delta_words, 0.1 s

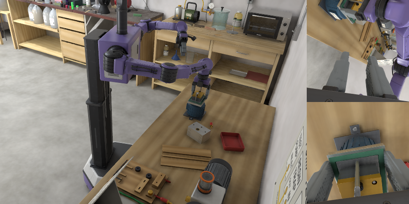R 346 806 1401, 0 100 -1, 88 -1 -47, 82. L 237 603 1600, 5 57 -82, 5 -82 -57, 30. Base. Camera 934, 3 53 85, 100 -6 0

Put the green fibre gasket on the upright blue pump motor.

R right 0 open 12 L right 0 B500500500
